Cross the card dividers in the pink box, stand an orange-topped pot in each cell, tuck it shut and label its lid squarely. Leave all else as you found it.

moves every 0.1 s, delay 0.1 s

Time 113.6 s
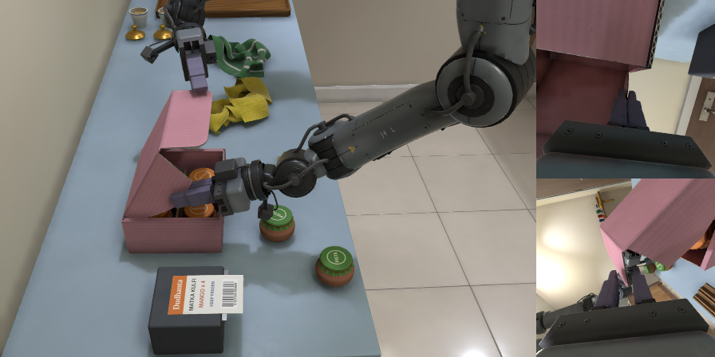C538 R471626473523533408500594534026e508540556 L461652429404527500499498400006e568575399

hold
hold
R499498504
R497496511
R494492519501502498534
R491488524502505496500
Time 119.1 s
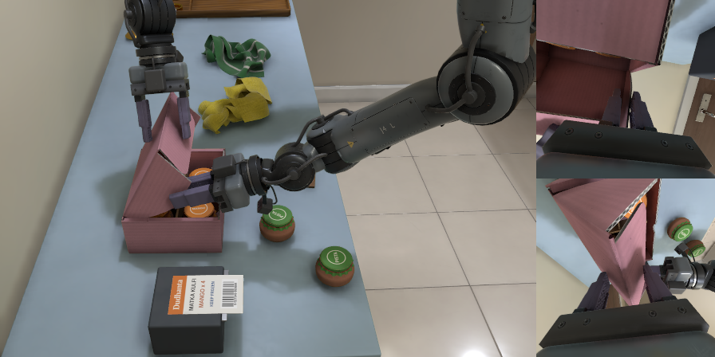C538 R457637453510589455600491503060e499537525 L461651430404529498502500400020e569575400

L518494499
L526490496500501499500
R502502501500500502500 L528487487500504495500
R505505501500500506500 L523484475500508490500e523481443
R508510501500500511500 L517483469500510488500
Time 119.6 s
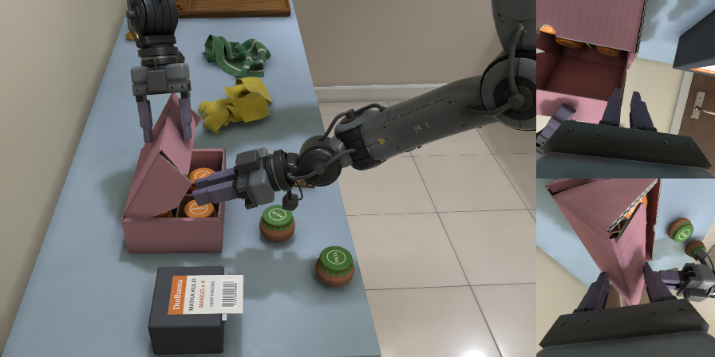C538 R458638453508589455600493503060e500537526 L473646426406535502498500400020e579572392

R511514501500500515500 L513484471500510488500
R514515501500500518500e514514531 L510488479501508490500
R513517501500500520500e516514527 L506491485501505494500
R512518501499501521500e518517520 L503495492500503497500
R512519501499501521500 L502498497
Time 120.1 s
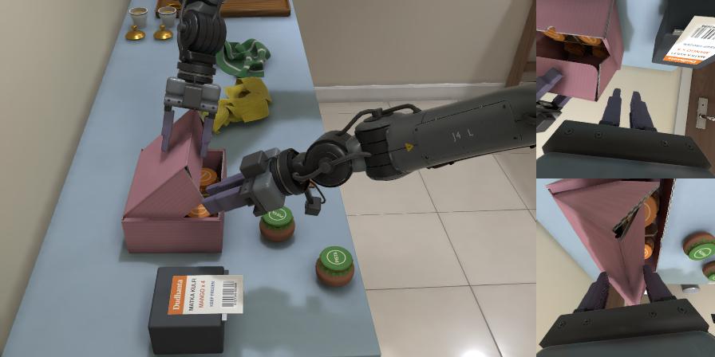C538 R464646453480587455597525503060e506544541 L479639414415551515484503401020e584560364

R510519501499500520500
R507518501499500518500 L499500500500500500500
R504515501500500515500
R503512500500500511500
R501507500500500507500
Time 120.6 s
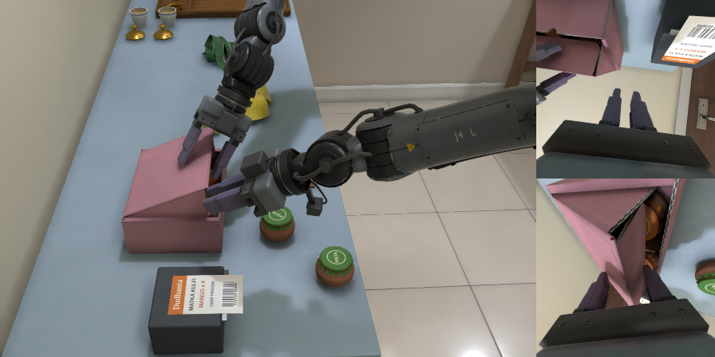C538 R469655453453575453584555503060e516554544 L479639413416552516483502401020e584559363

hold
hold
hold
R499500500500500496500 L494502499499500497500
R499499500500500492500 L486504498498500493500
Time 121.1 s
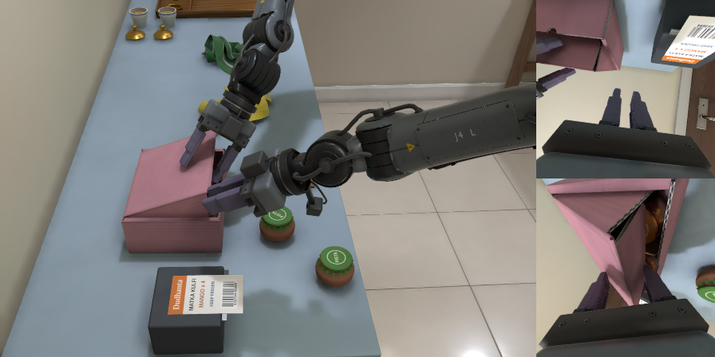C538 R469656453450573453582557503060e517555542 L479639413416552515483502401020e584559363

R499498500500500489500 L476506498497499489500
R500499500501501486512 L470509497497499485500
R501500500501500484500 L464511497496499482500
R502500500500500484500e490492493 L462512495495499480500
R503500500500500484500 L465510496495499481500
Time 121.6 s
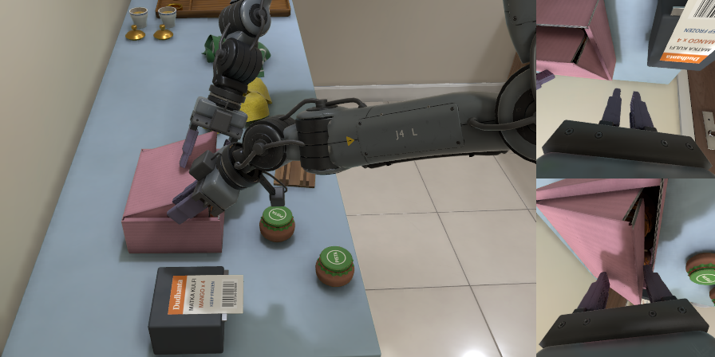C538 R470656453469583454593537503060e514553543 L463644412433573510485500401020e572563363

R505502500501500484530 L470508496496499483500
R508506500501500485500 L479506498497500487500
R509509500500500486500 L487503498498500492500
R509512500500500490500 L495502499
R508513500500500494500 L499501500500500499500
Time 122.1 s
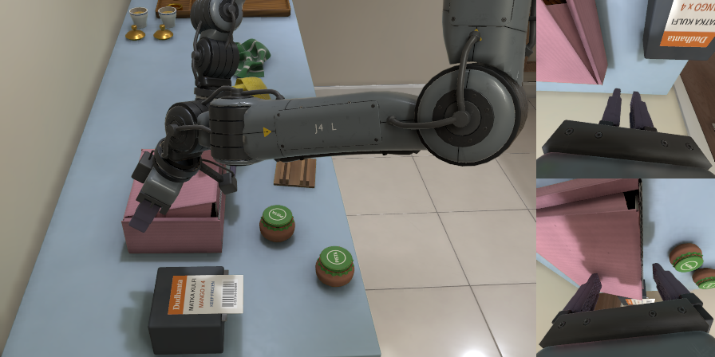C538 R473658453491589454599511502090e511550536 L451647410452588505486498401020e554569369

R507512500
R505511500
R503507500501499499500
hold
R501501500500500499500
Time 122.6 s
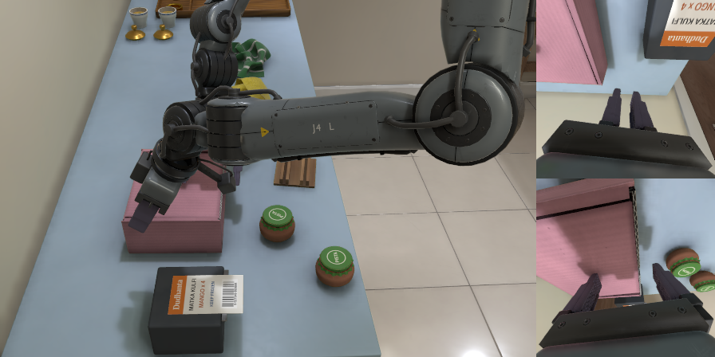C538 R475663453495589455600508503090e512552531 L451647410452588505486498401020e553569369

hold
R502500500 L502500501501499500505
R502493501 L508500503503498501500
R501485503 L517499506506495503500
R500477506500501500500 L528498510510492505500
R501473510500502500500 L537498514514489507500e542493496
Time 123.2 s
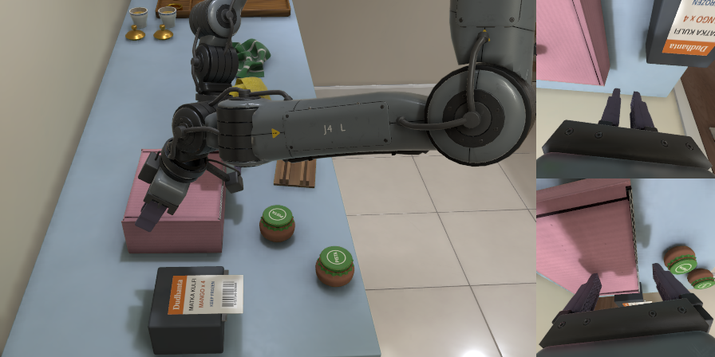C538 R475660454495589455600507503090e511551535 L454647411450586507490502401025e558569369

R503477520500507500500e500490536 L544498515517487508500
R505484532501514499500e508494542 L545497514519486509500
R508491543501519499500e517498546 L544497509519486509500
R508495548501522499500 L541499504520487508500
R507496547501521499500 L537501497521488507500
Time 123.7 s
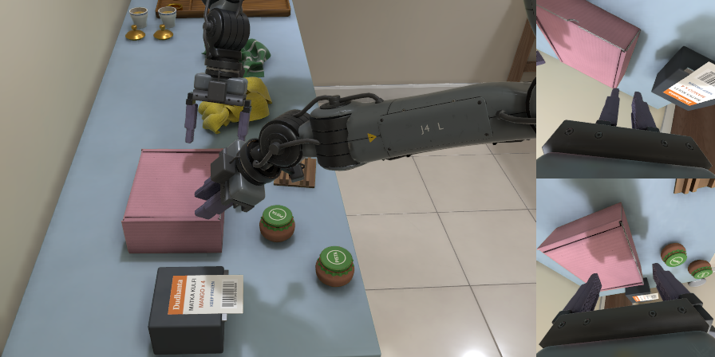C538 R477649468487590458598506483090e514547556 L477646418435573519511534407025e584563370

R506497541501518499500 L533502491522489507500
R504498529501514499500 L529504484523491506500
R503499519500509500500 L525505478523492505500
R501500509500505500500 L520506471524493504500
L517507467525494503500
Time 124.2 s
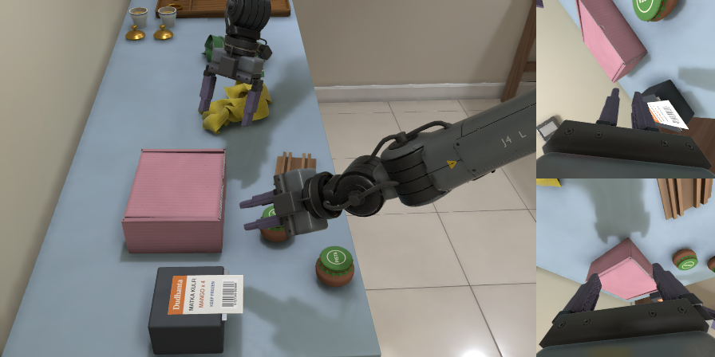C538 R480647488476591465589506454090e525546572 L495647412422554532522571433025e598554370

L513508461524495503500
L510508458524495503500
L510509458525495503500
L509510460524496503500
L502516468521497503500
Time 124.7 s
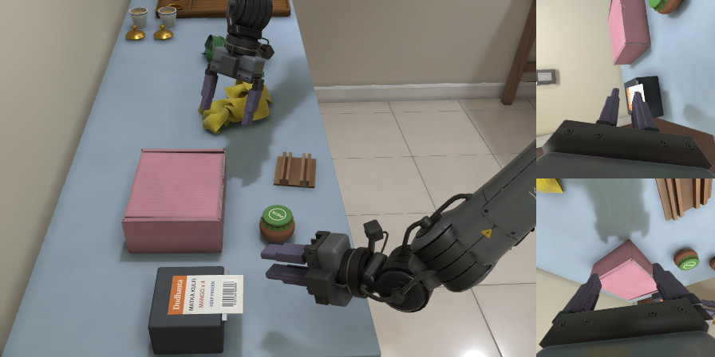C538 R480647488476591466588505453090e526547573 L503652390416531544522594476025e593556366

L494521478516497502500
L490520492509499501500
L491515502
L495508503
hold
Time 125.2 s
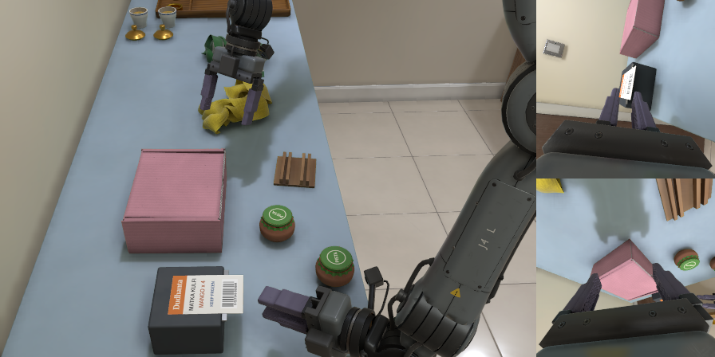C538 R480647488476591466588506453090e526547573 L501661381413517547519598501025e573566369

L500501500
hold
hold
hold
hold
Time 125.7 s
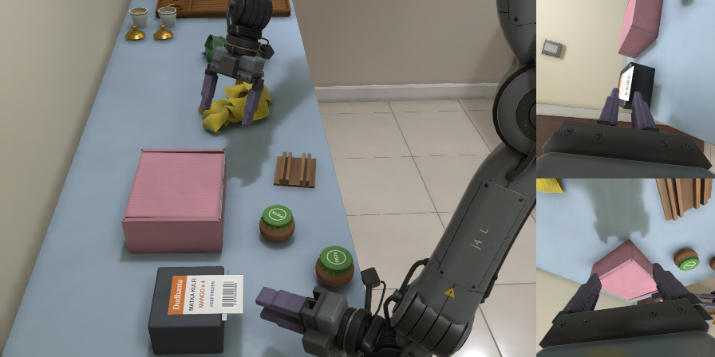C538 R480647488476591466588505453090e525547573 L501662381413517547520598501025e572566369

L494503504
L487506507
L484505509
L485504509
L487504508
